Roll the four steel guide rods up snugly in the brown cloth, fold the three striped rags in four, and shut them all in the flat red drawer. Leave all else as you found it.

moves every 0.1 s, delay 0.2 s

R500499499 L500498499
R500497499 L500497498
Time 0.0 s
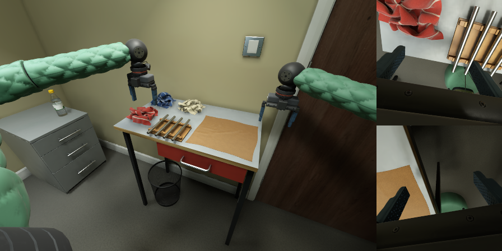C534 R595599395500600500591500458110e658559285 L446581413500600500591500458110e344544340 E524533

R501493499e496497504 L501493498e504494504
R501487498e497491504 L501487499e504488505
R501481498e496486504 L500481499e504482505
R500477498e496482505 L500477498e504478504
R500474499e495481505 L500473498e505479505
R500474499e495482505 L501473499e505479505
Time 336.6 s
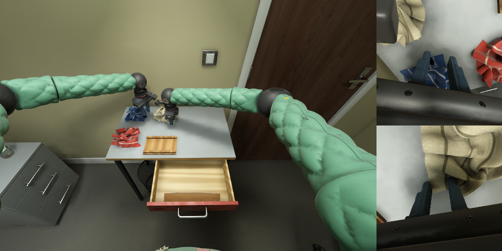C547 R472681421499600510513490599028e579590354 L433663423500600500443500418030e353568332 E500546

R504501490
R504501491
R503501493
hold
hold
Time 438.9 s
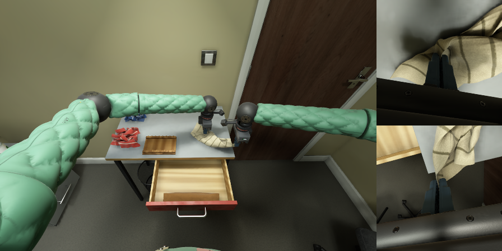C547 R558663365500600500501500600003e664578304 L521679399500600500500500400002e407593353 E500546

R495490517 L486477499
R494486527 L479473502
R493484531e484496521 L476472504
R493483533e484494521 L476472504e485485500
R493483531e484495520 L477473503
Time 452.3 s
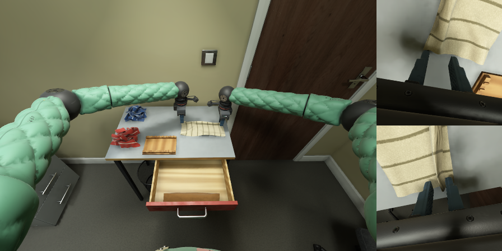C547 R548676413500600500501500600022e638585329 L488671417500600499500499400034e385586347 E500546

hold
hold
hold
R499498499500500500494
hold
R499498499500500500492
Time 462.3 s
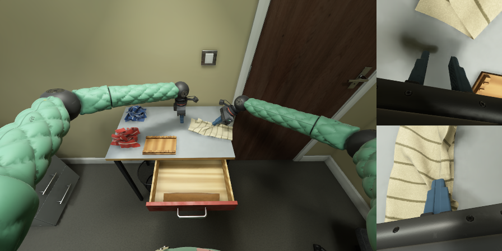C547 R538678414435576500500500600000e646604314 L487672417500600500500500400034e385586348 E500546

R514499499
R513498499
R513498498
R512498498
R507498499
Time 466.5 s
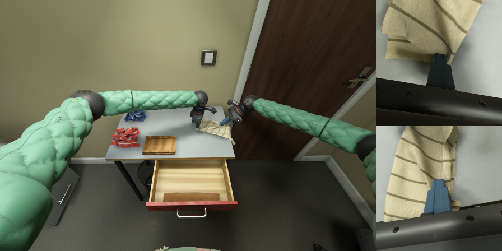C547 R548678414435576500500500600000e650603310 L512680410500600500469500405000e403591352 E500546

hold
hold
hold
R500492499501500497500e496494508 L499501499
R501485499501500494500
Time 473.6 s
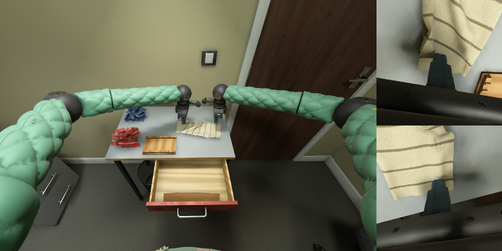C547 R539674413500600500512500599000e633586333 L490675413500600501482501402000e386589347 E500546

R495513499 L499511498
R498508499 L499506499
L499501499
hold
hold
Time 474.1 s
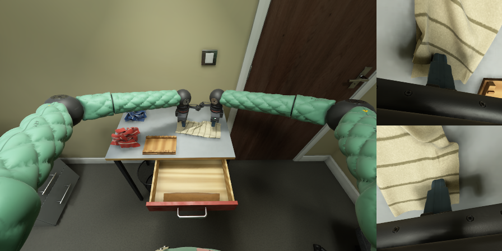C547 R536680413500600500514500599000e630589334 L490680412500600501482501402000e386592346 E500546

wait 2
R499500499
R499501499
R499502499
R500502499
R500503498
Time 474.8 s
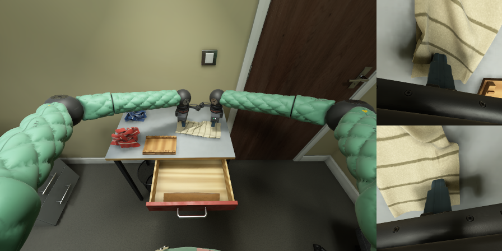C547 R536680413500600500514500599000e630589334 L490680412500600501482501402000e386592346 E500546

hold
hold
L500499499
L500500499
R500502499
hold
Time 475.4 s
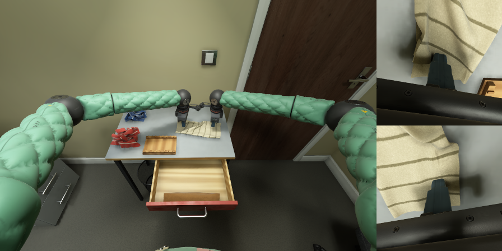C547 R536680413500600501514499599000e630589334 L490680413500600501482501402000e386592347 E500546

L498499499500499500500
L495500500500497500500
L494500501500495500500
L493500501500495500500
L493500500500495500500
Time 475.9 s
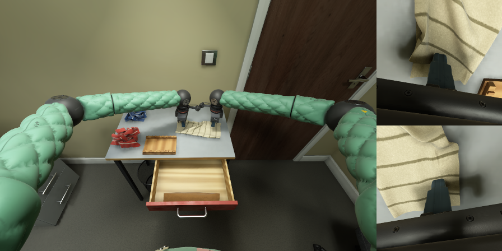C547 R536680413500600500514500599000e630589334 L489680413500600501485501401000e386592346 E500546

L493500500500495500500
L492500500500495500500
L492500500500495500500
L492500500500496500500
L493500500500496500500
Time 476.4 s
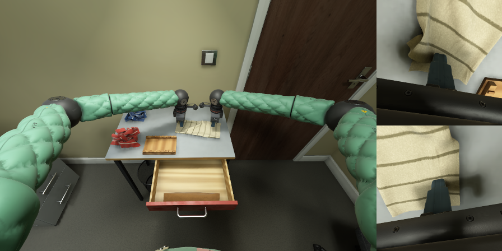C547 R536680413500600500514500599000e630589334 L486680414500600501494501400000e383593345 E500546

L493500500500495500500
L493500500500495500500
L493500500500496500500
hold
hold
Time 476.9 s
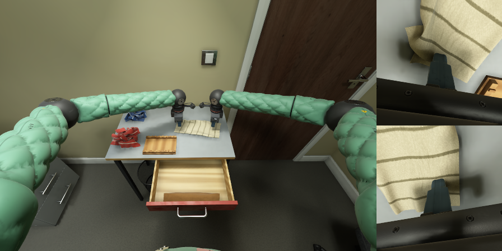C547 R536680413500600500514500599000e630589334 L483680414500600501502501400000e381593344 E500546

R500502498
hold
L499494499500501500515
L498485499
L497478499500502501529
L497475499499503501500
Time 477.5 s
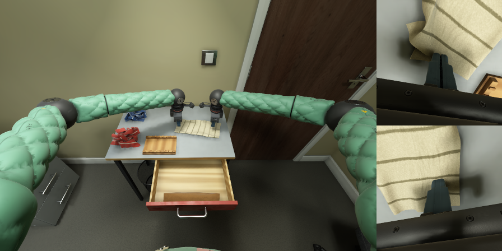C547 R536680413500600500514500599000e630589334 L482678414501600501502501400015e380592344 E500546

L499480499
L499490500
hold
hold
hold
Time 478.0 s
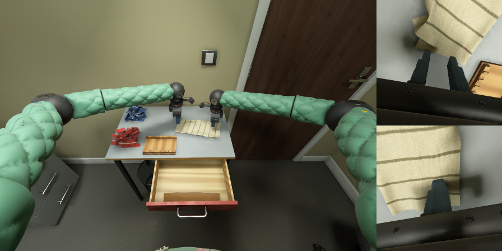C547 R536680413500600501514500599000e630589334 L481671414500600500500500400031e379589344 E500546

hold
R499494499499496500510 L502497497500495500503
R499486500499492499515 L503496496501491500504
R499481500500491499500 L503496495501489500500
R499480500500491500511 L503496495500488499503
R497485501500488500500 L506496493500487499500e507503502
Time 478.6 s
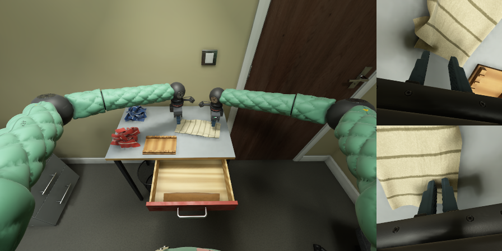C547 R536676413501600500505500600015e630587334 L483670413500600500511500401035e379589344 E500546

R495492502500485500506 L508497492501486499500
R494496503499484501500 L509497492501486499500
R494496503499483501506 L509498491500485498504
R494495503500484500500 L509497491501485498500
R495495503500484500506e488499508 L508498490501485499500
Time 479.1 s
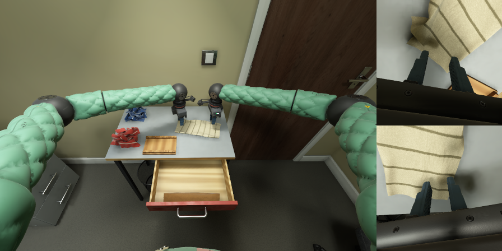C547 R534672415499600499478501598033e629585336 L487669410502600501536500407041e379591343 E500546

R495495503500484501500e488498508 L508498490500485499500
R495495503500484501506 L509498490500485498504
R494496503500484500500 L509497491501486498500
R493497503500484500500 L509498491501485499500
R492498502500484500500 L510499492501486499500
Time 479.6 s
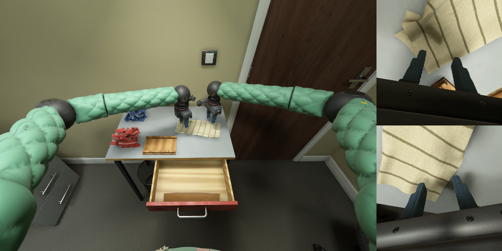C547 R531671417499600498450501587045e626583338 L492669405504600503560500420045e380594343 E500546

R491499501500484501500 L512500492501486499500e511506503
R489500501500484501500 L512501492501486499500
R489500501500484500500 L512501493501486499500
R489500501500483500500 L513502492501486499500
R489500501500484500500 L513500492501487499500
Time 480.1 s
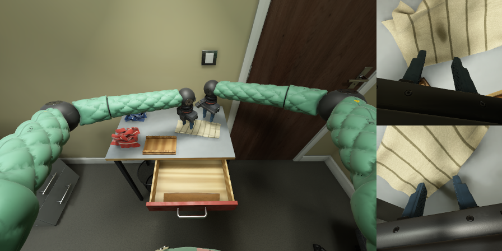C547 R526671418499600498426501568045e622583341 L498670401504600506580500439045e383597343 E500546

R489501501500484500500e482503509 L512500492502486499500
R489501501500484500500e482502509 L512501493502486499500
R489499501500484500500e483503508 L512502493501486499500
R489500501500484500500e483505507 L512501493501487499500
R491505500500486500500e483508506 L511504494501489500500
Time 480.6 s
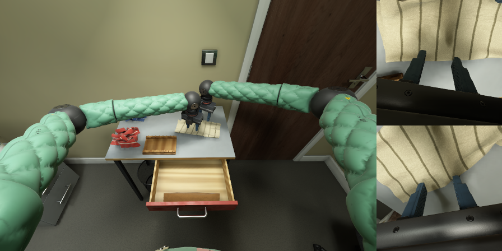C547 R521671419500600497409501542045e616582344 L505671398504599509593500462045e387601343 E500546

R492509498500489500500e484510505 L508508496501491500500
R492510497500490501500e485509505 L507510497501492500500
R492509497500490501500 L507510498501493500500
R495505498501494500500 L505505498500495500500
hold
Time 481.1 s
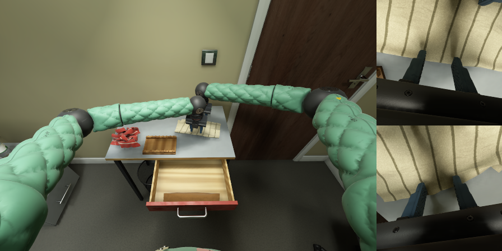C547 R517676419499600496402500521045e612584345 L510675396502599511598500479045e392605343 E500546

R499498499500500500500
hold
hold
R500501499 L499502500
R500503499 L499506500
R500505499 L499508499500500499500
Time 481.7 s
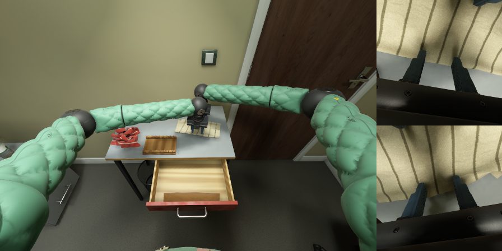C547 R516677419500600497402500519045e612585345 L510676396502599511598500481045e393606343 E500546

R499504499501500500500 L499506499
R499502499 L498503499
hold
hold
L500499499
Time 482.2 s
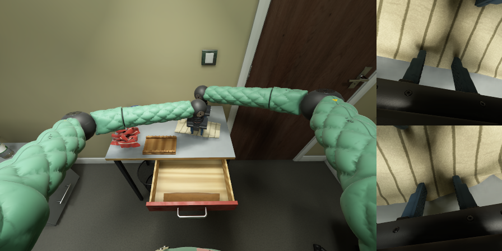C547 R516680419500600497402500520045e612586345 L510679396503599511598499481045e392608342 E500546

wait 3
R500500499 L500500500
R500501498 L500501500
R499502498 L499502499
R499502499 L499502499
hold
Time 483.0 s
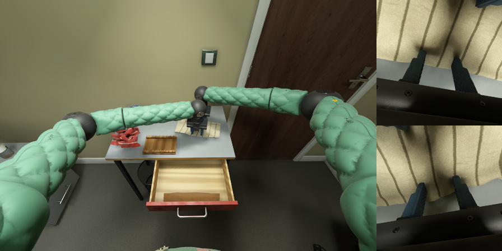C547 R516680419499600498402500520045e611586345 L510680396503599511598499481045e393608342 E500546

L500503499
R500503499
L499502499
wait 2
L500503499
L500503499500500501500
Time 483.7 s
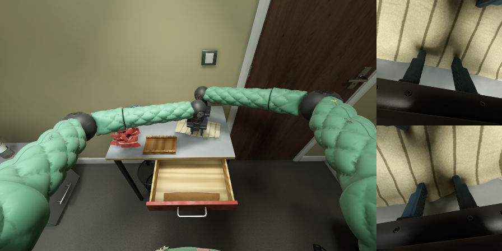C547 R516680420499600498402500520045e611587346 L510680397502599511598500481045e393609343 E500546

hold
hold
L499503499
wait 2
R499502499
R499502499500500499491 L499503499501500500492
L499502499
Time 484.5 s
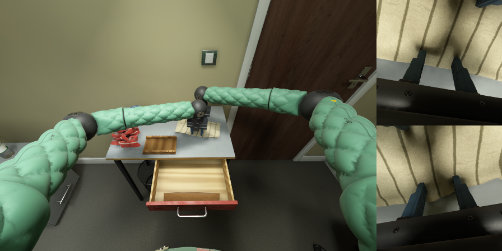C547 R516680420499600498402500520045e611587346 L510680397502599511598500481045e394609343 E500546

R500502498500500500500
R500502498
R500502498500500500495 L500502499500500501494
hold
R500502498500500499493 L499502498500500500494
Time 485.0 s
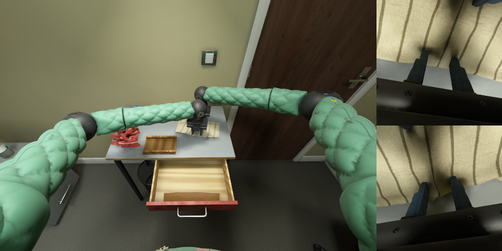C547 R516680420499600498402500519032e611587346 L510680397502599511598501481031e394608343 E500546

hold
R500502498500500500493 L499502499500500500493
hold
R500502498499500500494 L500503498500500500493
hold
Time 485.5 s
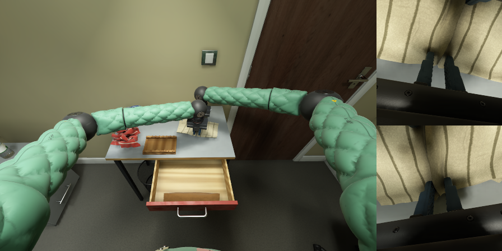C547 R516680420499600498402500519019e612587346 L510680397502599511598500481019e393608343 E500546

R500503499500500499495 L499502499500500500495
hold
R500502498500500500495 L500502499500500500495
R500502499500500500495 L500503498
hold
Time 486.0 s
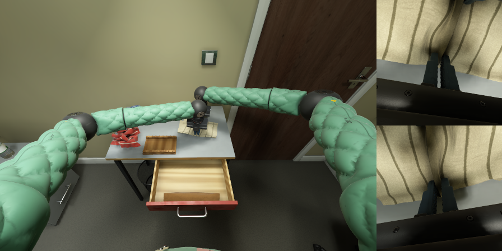C547 R516680420500600498402500519004e611587346 L510680397502599511598500481002e394609343 E500546

R500503498
L499502498
R500502499
hold
hold
L500503498
hold
hold
R500503499 L499502498
hold
hold
R500502499 L500503499
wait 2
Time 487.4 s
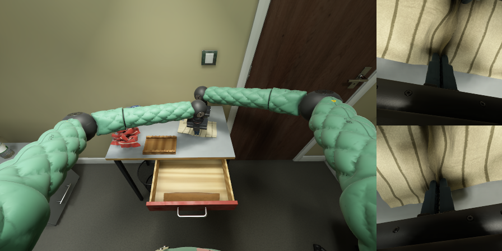C547 R516680420500600498402500519004e611587346 L510680397502599511598500481002e393609343 E500546

L499502498
hold
hold
L499503498
hold
hold
R500503499
hold
hold
R500502499
hold
hold
L499502498
hold
hold
L499503498
hold
hold
R500503499
hold
hold
R500502499
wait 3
L499502498
hold
hold
L499503498
hold
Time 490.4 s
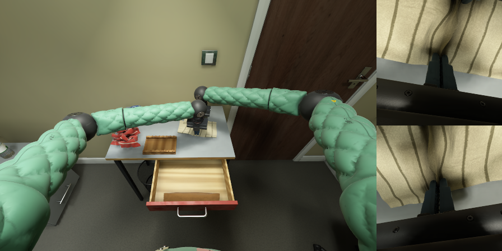C547 R516680420500600498402500519004e611587346 L510680397502599511598500481002e393609343 E500546

R500503499
hold
hold
R500502499
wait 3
R500497499 L499498498
R500493499 L500493498
R500489499 L500488498
R500485498 L499485498
R500480498 L499481498
R500476498 L500478498
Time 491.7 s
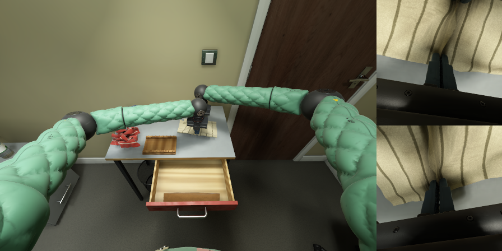C547 R516677419500600498402500519004e612585345 L510677396502599511598500481002e393607342 E500546

R499475499 L500475499
R499476500 L499476499500501500500
R499476498500501500500e496491504 L499476498500502500500e501488505
R500476497500503500500 L499476497500502500500
R501475496500503500500 L499475496500503500500
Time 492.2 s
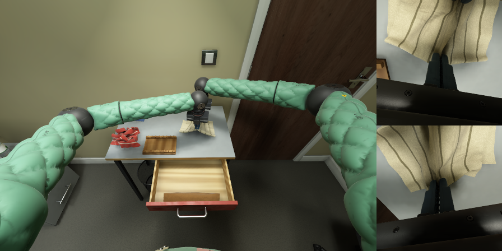C547 R516665419500600498402500520004e615579345 L510665396502599511598500479002e391602344 E500546

R501475495499503500500 L498475496500503500500
R501475496500503500500 L498476496500503500500
R500475496500503500500 L498476496500503501500
R500475496500503500500 L498476496500503501500
R500477496500503500500e497491503 L499477497499503500500
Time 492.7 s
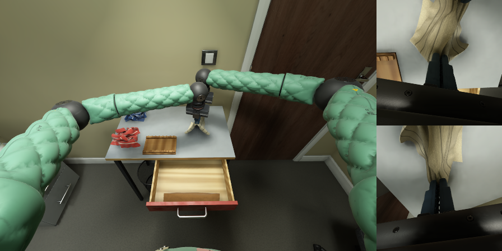C547 R517652417499600498403500526004e618574345 L509652395502599512597501474002e389596346 E500546

R500486497 L499486497
L499494498
hold
hold
hold
